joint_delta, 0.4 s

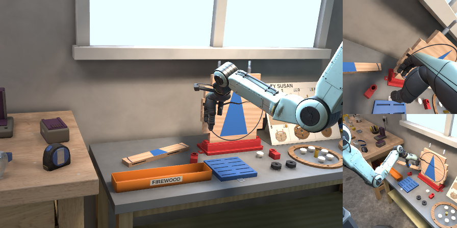R joints -4 14 91 -27 -75 45, 668 -32 169, 5 -1 -100, 76 -65 5, 62, tips 19 16 148, 30 96 150, 8 96 150, -13 48 79. Torso joints 733. Base. Camera -282 992 638, 72 -62 -31, -64 -77 6

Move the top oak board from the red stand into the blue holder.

R573484658577442324501t500500500i500500500m500500500r500500499 B500500500
